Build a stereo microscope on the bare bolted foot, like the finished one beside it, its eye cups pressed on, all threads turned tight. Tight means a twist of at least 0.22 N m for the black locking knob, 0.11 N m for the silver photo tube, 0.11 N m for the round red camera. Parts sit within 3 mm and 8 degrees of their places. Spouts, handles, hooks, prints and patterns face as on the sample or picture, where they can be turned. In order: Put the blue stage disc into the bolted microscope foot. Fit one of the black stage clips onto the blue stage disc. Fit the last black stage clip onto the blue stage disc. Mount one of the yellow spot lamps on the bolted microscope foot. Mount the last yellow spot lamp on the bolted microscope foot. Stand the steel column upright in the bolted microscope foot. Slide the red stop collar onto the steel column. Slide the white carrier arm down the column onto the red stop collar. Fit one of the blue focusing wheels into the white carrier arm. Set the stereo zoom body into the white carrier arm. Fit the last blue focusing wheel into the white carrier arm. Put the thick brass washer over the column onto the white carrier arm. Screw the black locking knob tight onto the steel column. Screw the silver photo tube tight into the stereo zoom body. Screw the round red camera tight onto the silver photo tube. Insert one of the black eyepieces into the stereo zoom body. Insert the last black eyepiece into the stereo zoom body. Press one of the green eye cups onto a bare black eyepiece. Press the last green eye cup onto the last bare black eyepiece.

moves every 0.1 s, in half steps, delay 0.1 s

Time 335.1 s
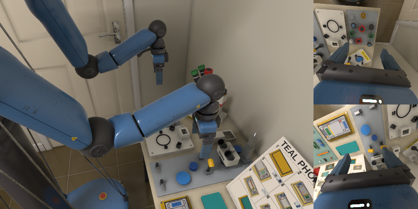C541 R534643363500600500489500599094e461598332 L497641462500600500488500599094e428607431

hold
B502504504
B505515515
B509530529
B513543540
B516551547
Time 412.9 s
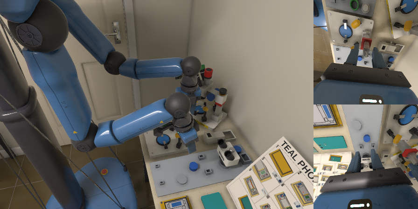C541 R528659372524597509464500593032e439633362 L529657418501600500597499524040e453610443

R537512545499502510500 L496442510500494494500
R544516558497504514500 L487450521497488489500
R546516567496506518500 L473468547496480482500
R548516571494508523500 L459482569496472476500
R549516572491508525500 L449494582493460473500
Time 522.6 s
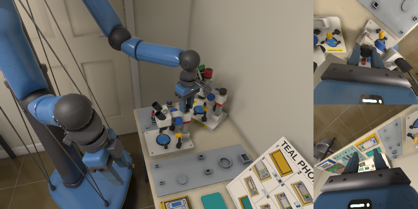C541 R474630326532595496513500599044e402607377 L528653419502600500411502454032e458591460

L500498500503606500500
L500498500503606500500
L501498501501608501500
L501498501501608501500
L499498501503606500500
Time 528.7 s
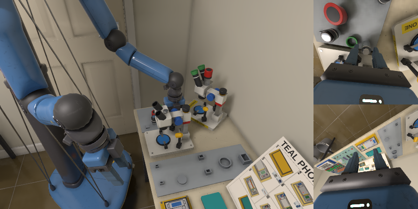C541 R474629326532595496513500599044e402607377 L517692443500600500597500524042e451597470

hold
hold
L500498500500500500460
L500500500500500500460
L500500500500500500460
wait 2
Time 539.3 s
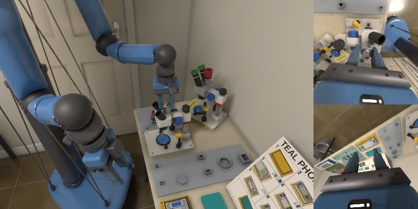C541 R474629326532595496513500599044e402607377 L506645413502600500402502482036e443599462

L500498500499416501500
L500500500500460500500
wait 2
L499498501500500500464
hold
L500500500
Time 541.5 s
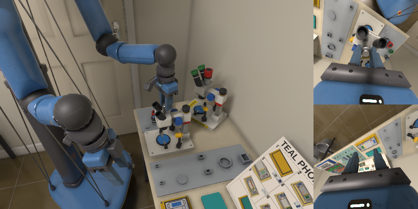C541 R474630326532595496513500599044e402607377 L506645413502600499465501594028e443599462

L500500500501602499500
L500500500503600497500
L500500500503602497500
L500498503501602499500
L500498503501602499500
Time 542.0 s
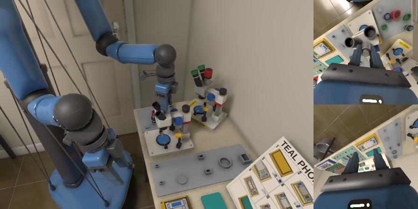C541 R474630326532595496513500599044e402607377 L506645413502600500557499582028e443599462

L500500500501602499500
L500500500504602499500
L501500501503602497500
L501498501501602499500
L501498501501602499500
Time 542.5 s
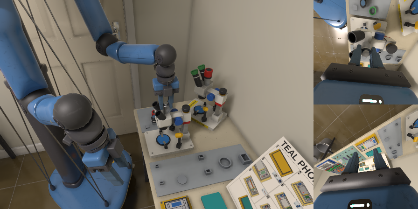C541 R474629326532595496513500599044e402607377 L506645413502600500600498498028e443599462

L501500501501602499500
L501500501501602499500
L501500501501600499500
L501500501501602499500
L503500500501602499500
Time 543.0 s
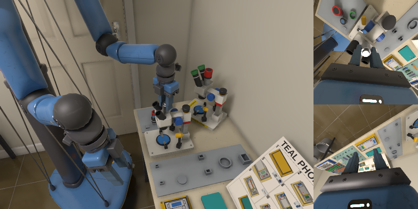C541 R474629326532595496513500599044e402607377 L506645413502600500563499422028e443599462

L501500499501602499500
L501498499501602499500
L501498501501602499500
L501498501500578500500
L500498500499536499500
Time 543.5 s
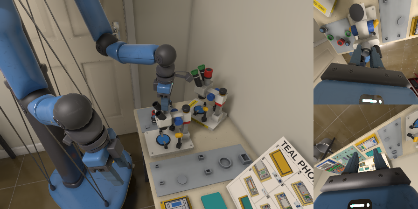C541 R474629326532595496513500599044e402607377 L506645413502600500464501407028e443599462

L501498499499510499500
hold
hold
hold
L500498500499498499510
L500498500499500499507
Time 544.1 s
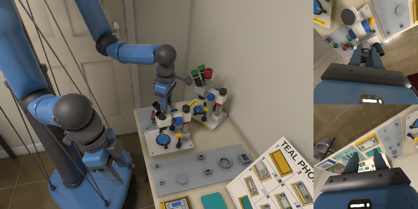C541 R474629326532595496513500599044e402607377 L506645413502600500456501410028e443599462

hold
hold
hold
hold
L500502500500476500500
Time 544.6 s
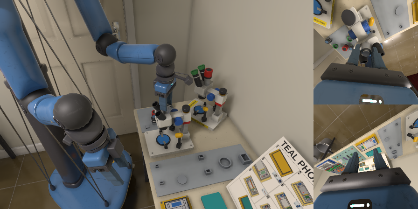C541 R474629326532595496513500599044e402607377 L506645413503600500456501410035e443599462

L500502500499434501500
L500500500499408501500
L499498501497400500500
L499498501497398500500
L500500500499398501500
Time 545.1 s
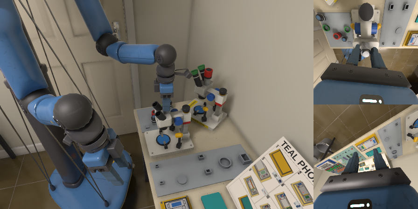C541 R474630326532595496513500599044e402607377 L506645413502600499525499403035e443599463

L500500500499398501500
L500500500497398500500
L500500500497398500500
L500500500499398501500
L500500500499398501500
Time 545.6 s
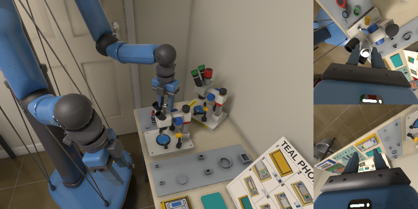C541 R474629326532595496513500599044e402607377 L506645413502600499594498466035e443599462

L500498500497398500500
L500498500497398500500
L499500501499398501500
L499500501499398501500
L500500500497398500500
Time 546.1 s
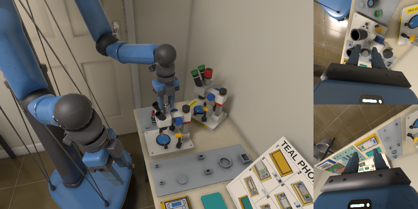C541 R474629326532595496513500599044e402607377 L506645413502600500580499559035e443599462

L500500500497398500500
L500500500499398501500
L500498500499398501500
L500498500497398500500
L500500500497400500500
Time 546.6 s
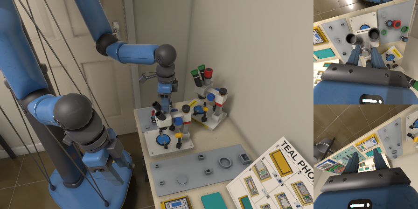C541 R474629326532595496513500599044e402607377 L506645413502600500505500600035e443599462

L500500500497398500500
L500498500499398501500
L499500501499398501500
L500500500497398500500
L500500500499398499500
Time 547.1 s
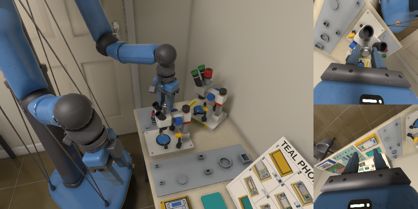C541 R474629326532595496513500599044e402607377 L506645413502600500421502561035e443599462

L500498500497398500500
L500498500497398500500
L499500501499398501500
L497500500499398501500
L500500500497422500500
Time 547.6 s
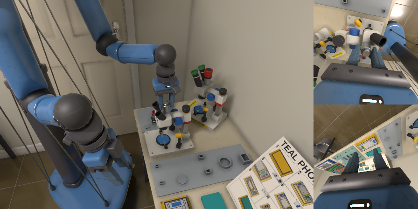C541 R474629326532595496513500599044e402607377 L506645413502600500409502459035e443599462

L500500500499464499500
hold
hold
L500498500500500500465
hold
hold
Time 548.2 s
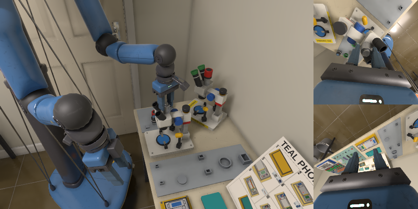C541 R474629326532595496513500599044e402607377 L506645413503600500423502437035e443599462

L500500500
hold
hold
L500500500501524501500
L500500500501564501500
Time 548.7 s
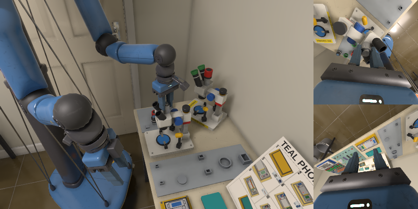C541 R474629326532595496513500599044e402607377 L506645413502600500418502443028e443599462

L500500500503592500500
L500500500503600500500
L501500501503602500500
L501500501503602500500
L501500501503602500500
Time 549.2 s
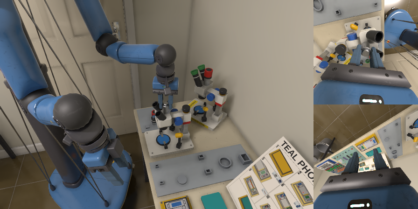C541 R474629326532595496513500599044e402607377 L506645413502600500405502531028e443599462

L500500500501602499500
L500500500501602499500
L500500500503602497500
L500500500503602497500
L501500501501602499500
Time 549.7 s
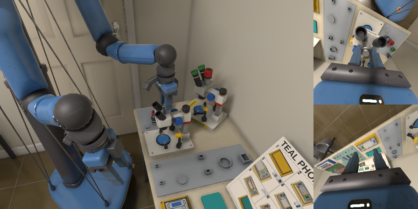C541 R474629326532595496513500599044e402607377 L506645413502600500464501593028e443599462

L501500501501602499500
L499500501501600499500
L500500500501602499500
L500500500501602499500
L500500500501602499500
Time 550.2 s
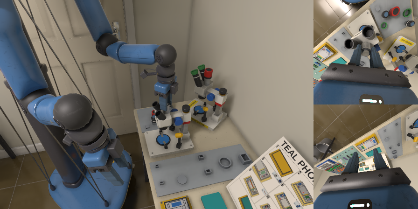C541 R474629326532595496513500599044e402607377 L506645413502600500564499577028e443599462

L501500501501602499500
L501500501501602499500
L501500501501602499500
L500500500501602499500
L500500500501600499500
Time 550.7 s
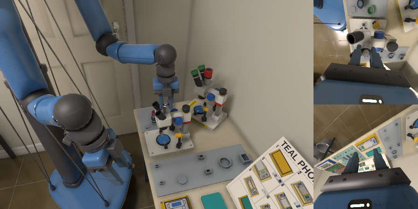C541 R474629326532595496513500599044e402607377 L506645413502600500599498490028e443599462

L501500501501600499500
L501500501501602499500
L501500501501602499500
L501500501501602499500
L501500501501602499500
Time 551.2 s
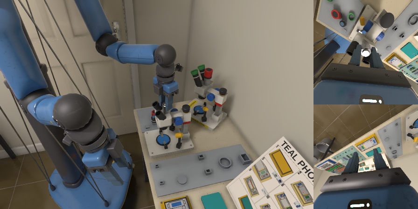C541 R474629326532595496513500599044e402607377 L506645413502600500548499412028e443599462

L501500499501602499500
L501500499503602500500
L501498499500602500500
L501498501500578500500
L500498500500536500500
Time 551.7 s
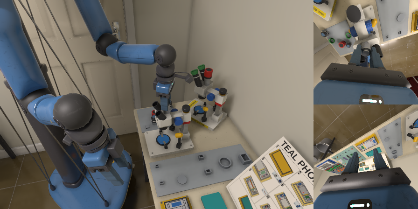C541 R474629326532595496513500599044e402607377 L506645413502600500460501408028e443599462

hold
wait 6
L500496500500500500510
L500496500500500500507
hold
hold
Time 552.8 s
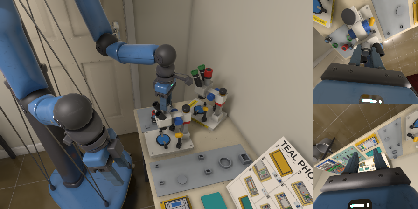C541 R474630326532595496513500599044e402607377 L506645413502600500457501410037e443599462

L499500501
hold
L500500500499476499500
L500500500497432500500
L499500501499402501500
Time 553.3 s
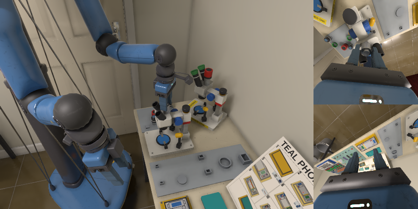C541 R474629326532595496513500599044e402607377 L506644413503600500464501407035e443599462

L499500501499394501500
L500500500497394500500
L500500500497394500500
L500500500497392500500
L500500500497392500500
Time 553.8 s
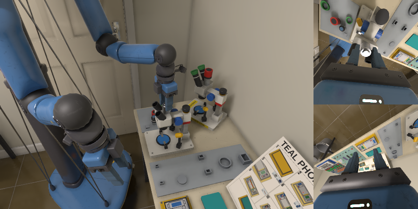C541 R474629326532595496513500599044e402607377 L506644413502600500557498418035e443599462

L500500500499392501500
L500500500499392501500
L500498500497392500500
L500498500497394500500
L499500501497394500500
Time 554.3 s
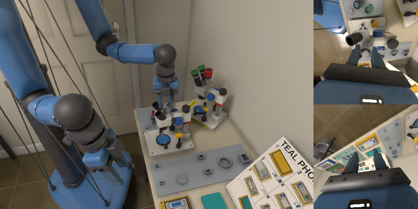C541 R474629326532595496513500599044e402607377 L506644413502600499600498508035e443599462

L499500501499392501500
L500500500499392501500
L500500500497392500500
L500498500497394500500
L500498500497394500500
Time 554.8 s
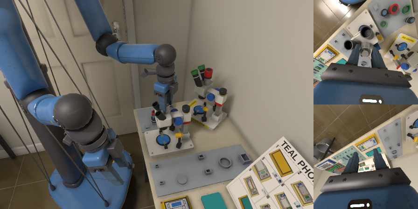C541 R474629326532595496513500599044e402607377 L506645413503600500536499593035e443599462

L500500500497392500500
L500500500497392500500
L500500500497392500500
L500500500497392500500
L499500501499394501500
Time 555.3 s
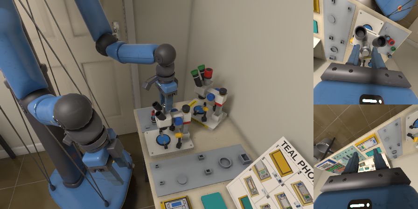C541 R474629326532595496513500599044e402607377 L506645413503600500438502579035e443599462

L499498501499394501500
L500498500497418500500
L500500500497460500500
L500500500
hold
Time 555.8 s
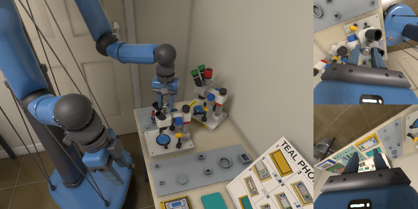C541 R474629326532595496513500599044e402607377 L506645413502600500403502522035e443599462

L500498500500500500464
hold
hold
hold
hold
hold
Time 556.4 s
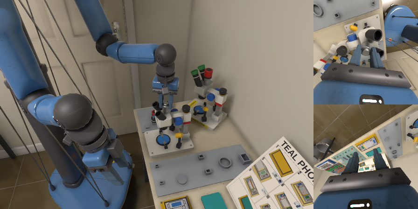C541 R474629326532595496513500599044e402607377 L506644413502600500402502522028e443599462

L500500500501524499500
L500500500501566499500
L500500500503594500500
L500500500503602500500
L499500501501604499500
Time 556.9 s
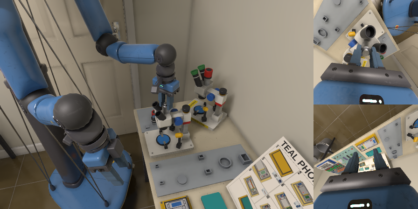C541 R474629326532595496513500599044e402607377 L506644413502600500434502575028e443599462

L499500501501602499500
L499500501503602500500
L500500500503604500500
L499500501501604499500
L499500501501602499500
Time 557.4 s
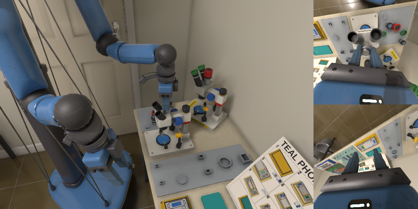C541 R474630326532595496513500599044e402607377 L506644413502600499526500597028e443599462

L499500501503602497500
L499500501503604497500
L500500500503604500500
L501500501503602500500
L500500503501602499500
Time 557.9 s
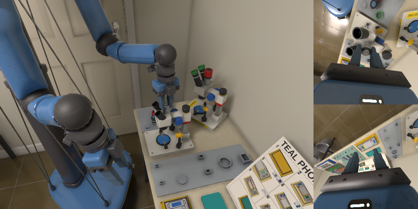C541 R474629326532595496513500599044e402607377 L506644413502600500595499532028e443599462

L500500503501604499500
L501500501501604499500
L501500501501602499500
L501500501501604499500
L501500499501604499500
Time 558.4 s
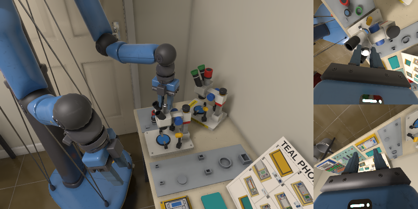C541 R474629326532595496513500599044e402607377 L506644413502600500580498440029e443599462

L501500499501584499500
L501500499501542499500
hold
hold
hold
hold
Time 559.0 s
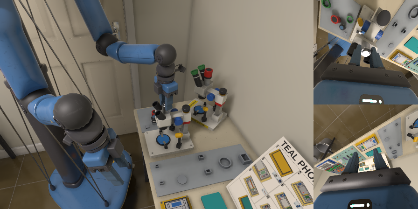C541 R474629326532595496513500599044e402607377 L506645413502600500553499415028e443599462

hold
L499500499
hold
hold
L500500500499504501510
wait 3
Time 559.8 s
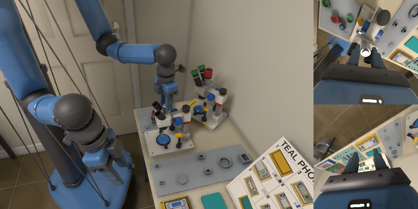C541 R474629326532595496513500599044e402607377 L506645413502600500552499415038e443599462

hold
hold
hold
L499478499
L497454500
L497444506500494497500
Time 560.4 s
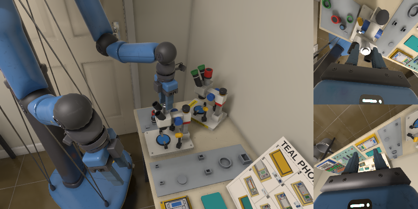C541 R474629326532595496513500599044e402607377 L506641413502600499552499414038e443599462

L496446516497488494513
L490470535496482496500
L483500556494474497500
L478532572493460496500
L477552579492446494500
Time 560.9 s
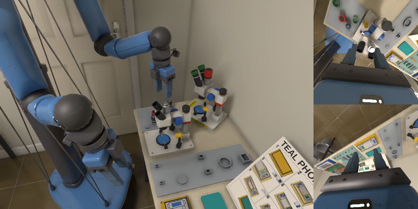C541 R474630326532595496513500599044e402607377 L503636425507600496570492429051e436603470

L478560575492438497500
L480562565494434500500
L481562558494432503500
L483562554494430503500
L486568551497430506500
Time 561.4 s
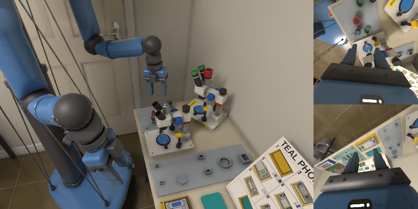C541 R474629326532595496513500599044e402607377 L497653443510599495598489485051e421607482

L484576549499432507500
L486586545499438507500
L486594540501444510500
L489592528503454511500
L493584516501466510500
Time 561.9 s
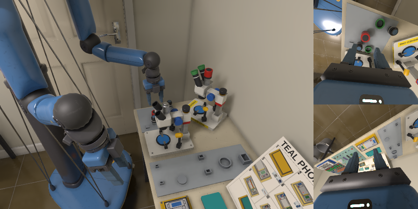C541 R474629326532595496513500599044e402607377 L493677454503600499591498540051e418607484

L497566508501482507500
L500544503501492501500
L500520500
L499504499500500500500
hold
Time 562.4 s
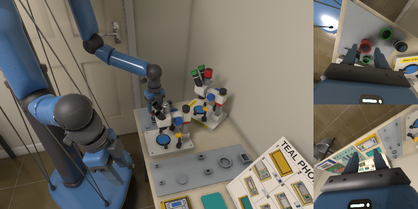C541 R474629326532595496513500599044e402607377 L493688455500600500587500549051e421607483

hold
hold
L500514500
L500528497
L500536497
L499538499
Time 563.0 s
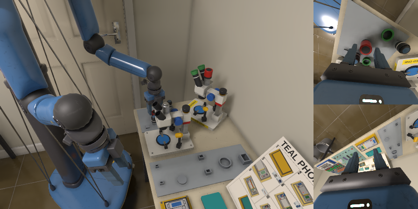C541 R474629326532595496513500599044e402607377 L493692455500600500587500549051e423607482

L500532500
L500524500
hold
L500502500
hold
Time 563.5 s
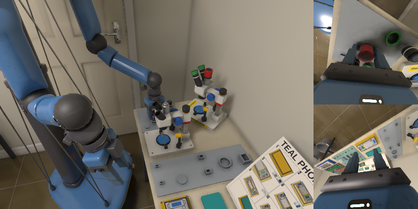C541 R474629326532595496513500599044e402607377 L493699454500600500587500549051e426606481

L500500500500500500460
L500500500500500500460
L500500500500500500460
L500500500500500500460
hold
hold
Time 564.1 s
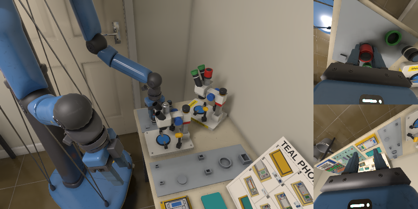C541 R474629326532595496513500599044e402607377 L493699454500600500587500549037e426606481

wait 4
L499478504500496500500
L499452510501488499500
L497428517500476500500
L496412521500464500500
L497402514500452500500
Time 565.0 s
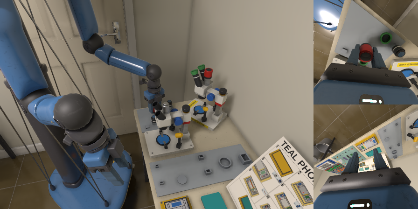C541 R474629326532595496513500599044e402607377 L493684458501600500578500563037e419607484

L501400501500440500500
L507408487500434500500
L509420475501432501500
L511430466500432500500
L513438462500432500500
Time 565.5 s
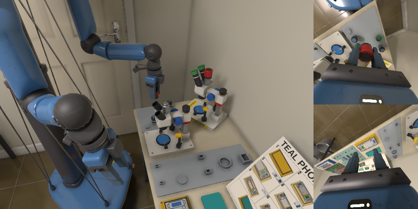C541 R474629326532595496513500599044e402607377 L494660454501600500527499596037e419607484

L513444459499432501500
L513446456499432499500
L513450451499430499500
L516450445499430499500
L519450436497432500500
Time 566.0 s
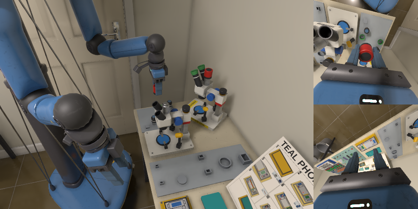C541 R474629326532595496513500599044e402607377 L498645440502600501462500592037e429605478

L520450427497434500500
L524452417500438500500
L526458412500446500500
L522472419499460499500
L516486434499472499500
